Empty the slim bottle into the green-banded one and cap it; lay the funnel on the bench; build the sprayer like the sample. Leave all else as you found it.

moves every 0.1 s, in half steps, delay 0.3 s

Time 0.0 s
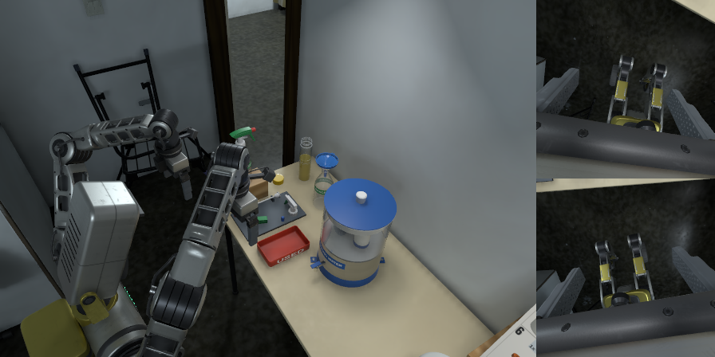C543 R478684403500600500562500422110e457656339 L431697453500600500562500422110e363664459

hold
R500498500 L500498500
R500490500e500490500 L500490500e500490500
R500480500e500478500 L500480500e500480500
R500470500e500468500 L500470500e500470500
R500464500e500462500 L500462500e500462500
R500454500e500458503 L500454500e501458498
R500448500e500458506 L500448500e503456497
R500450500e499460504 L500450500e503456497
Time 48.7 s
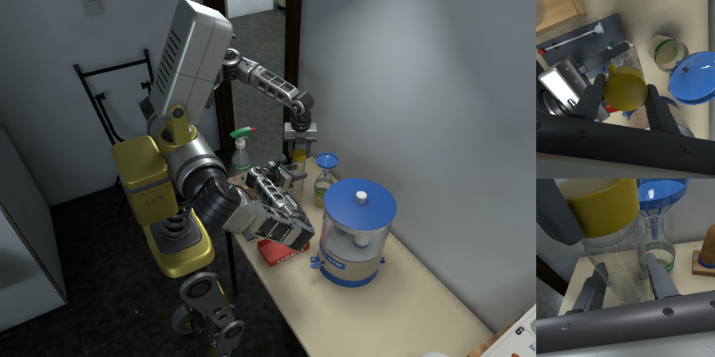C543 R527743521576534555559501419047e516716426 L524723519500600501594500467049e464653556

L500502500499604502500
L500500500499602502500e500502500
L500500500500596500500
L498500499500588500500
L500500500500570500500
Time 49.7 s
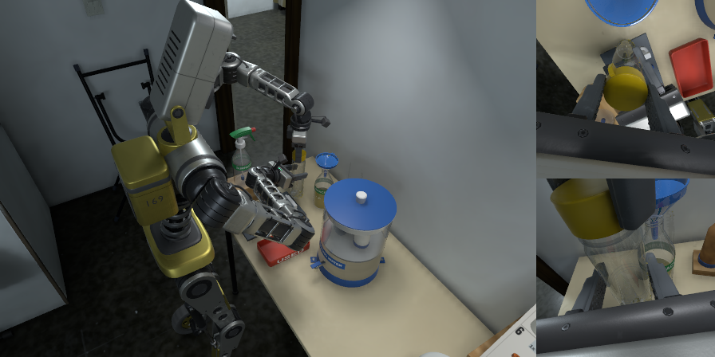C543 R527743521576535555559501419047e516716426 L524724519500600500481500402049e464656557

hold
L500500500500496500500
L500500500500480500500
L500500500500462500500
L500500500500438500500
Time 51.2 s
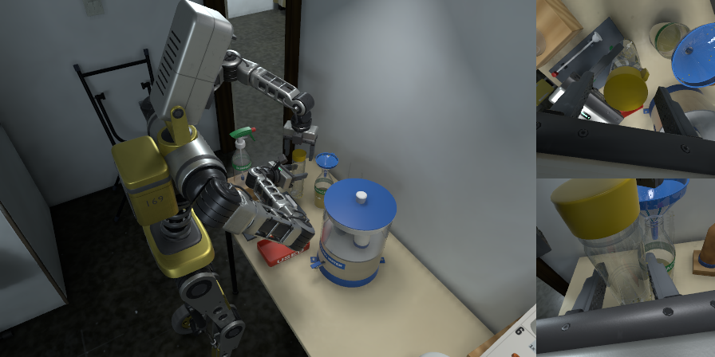C543 R527743521576534555559501419047e516716426 L524723519499600500599501484077e464654556

L500500500498394499500
L500500500500394500500
L500500500500396500500e501486496
L500500500500396500500
L500498500500396500500
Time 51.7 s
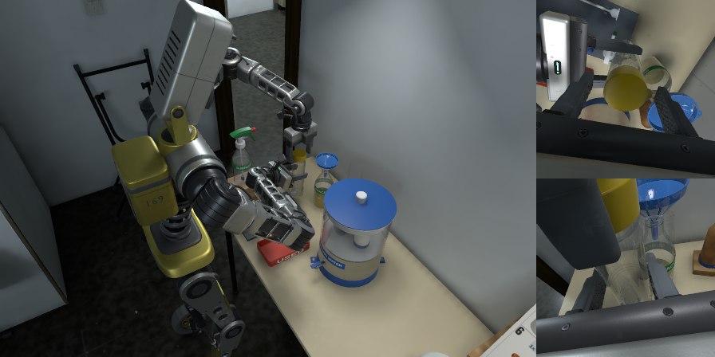C543 R527743521576534555559501419047e516716426 L524724519499600500561500579077e464651555

R500500500 L500500500500400500500
L500500500500408500500
L500500500500426500500
L500500500500448500500
L500500500500472500500
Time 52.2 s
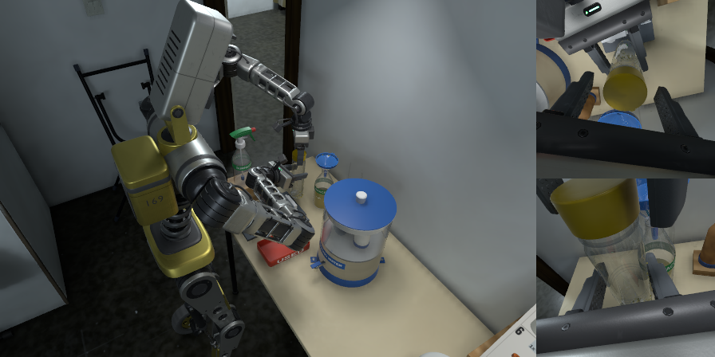C543 R527743521576534555559501419047e516716426 L524724519500600500483500598077e465648554

L500500500500490500464
hold
hold
hold
hold
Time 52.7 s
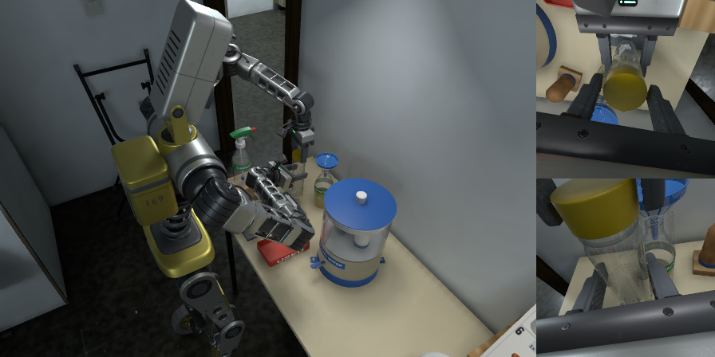C543 R527743521576534556559501419047e516716426 L524723519500600500458500591049e465648554

hold
L500500500500518500500
L500500500500538500500e501498498
L500500500500560500500
R500500500500500500500 L500500500500576500500
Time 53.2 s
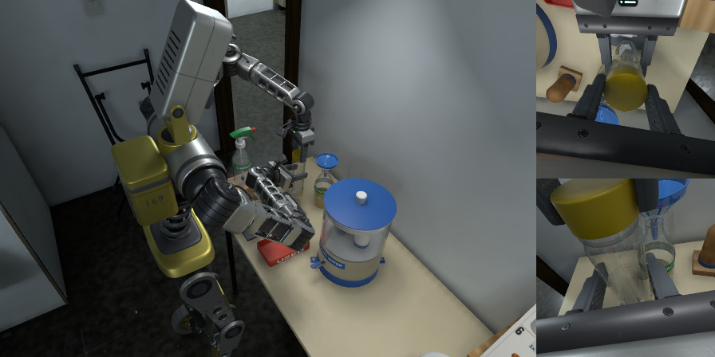C543 R527743521576534555559501419047e516716426 L524723519500600500463500593049e465648554

L500502500500588500500
L500502500500596500500
L500500500500600500500
L500500500500600500500
L500500500500600500500e497504503
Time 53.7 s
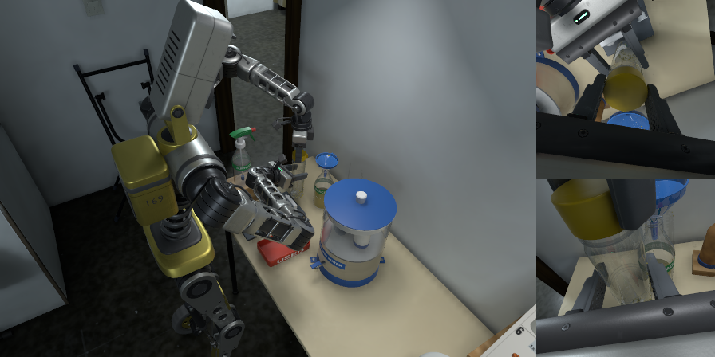C543 R528743521576534555558501419047e516716426 L524724519499600500533500594049e465650555

L500500500500600500500
L500500500498600499500
L500502500498598499500
L500500500500598500500
L500500500500600500500
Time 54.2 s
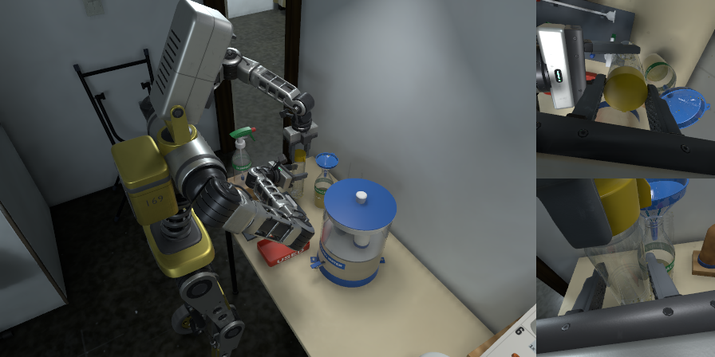C543 R527743521576534555558501419047e516716426 L524724519499600501595500530049e465652555

L500500500498596499500e497502503
L500500500498590499500
L500500500500574500500
L500500500500558500500
L500500500499548502500
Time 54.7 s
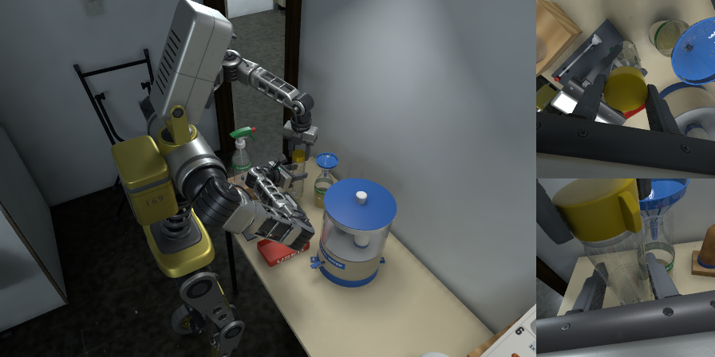C543 R528743521576534555558500419047e516716426 L524724519500600501584500445049e464654556

L500500500499542502500
L500500500498538499500
L498500499498536499500
L498500499500530500500
L498500499499522502500
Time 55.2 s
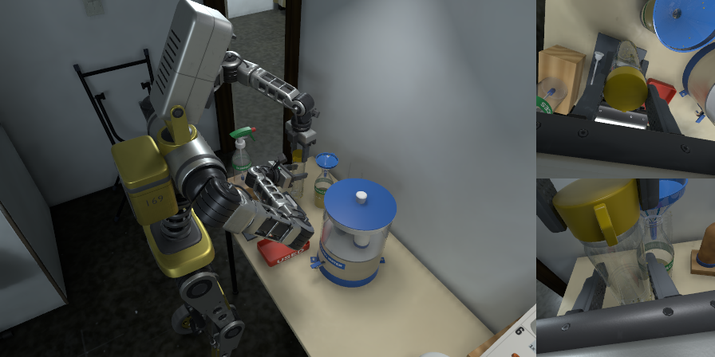C543 R528743521577534554557500418047e516716427 L524724519500600501554501416049e464655556

L500500500499518502500
R500500500502498501500 L500500500500496500500
hold
R501500498500498500500
R503500500500502500500
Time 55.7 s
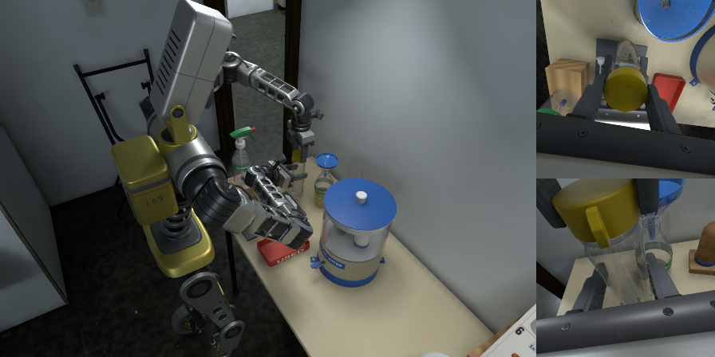C543 R527743521578534553556501417047e515717427 L524724519500600501543501410049e464656556

hold
L500500500500498500523
hold
R500500500
hold
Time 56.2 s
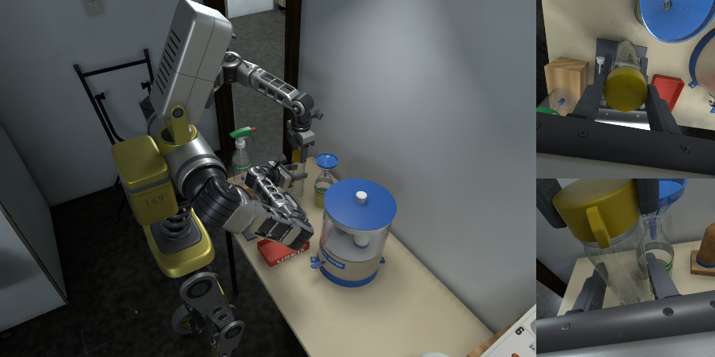C543 R528743521577534554557501418047e516716426 L524724519500600501545501411063e464655556

hold
hold
L500488500
L500464500
L492442501
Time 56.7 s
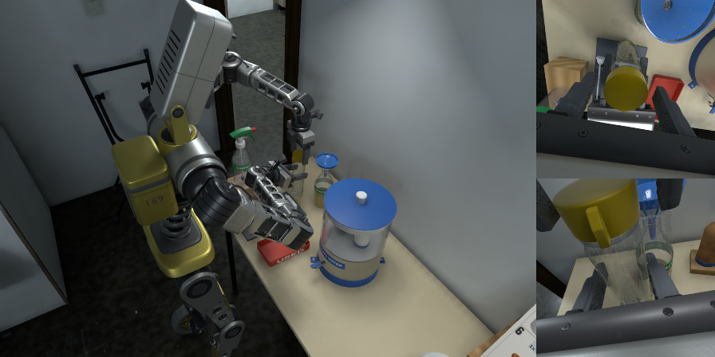C543 R528743521577534553556501417047e515717427 L524724519500600501545501411072e464655556

R500500500498500499500 L479430503
R501504508498496499500 L461428506
R501512530499486502500 L441428507
R501522557499472502500 L430430508
R503532582499460502500e512478523 L427432508
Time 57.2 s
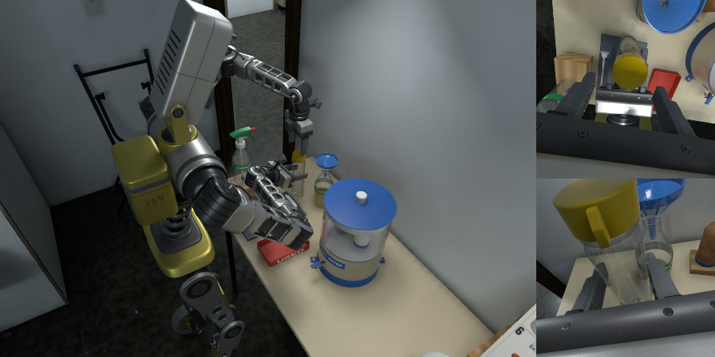C543 R528743522577534554557500418047e515716427 L520709519501600501545501411072e460648559

R503540598499454502500e508474536 L431438509
R504542606500450500500e499474547 L443448509e449472517
R509536603500456500500e486478556 L461464506
R520522591500472500500e474480564 L482482503
R522514569502488501500e465484562 L494496500
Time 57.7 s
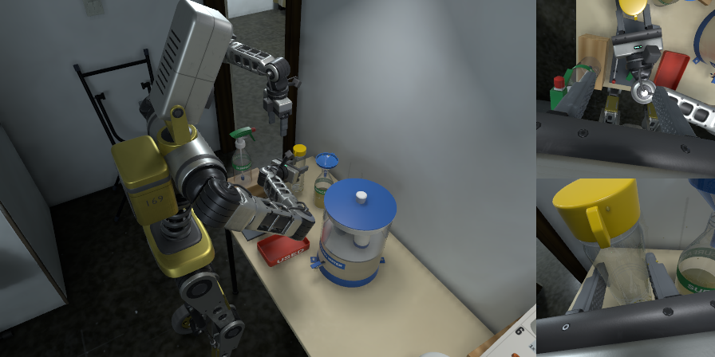C543 R529753547551535579584499446047e516711435 L501691522501600501546501411072e445640566

R516514543
R509518521
R503522505
R502520501
R500510500
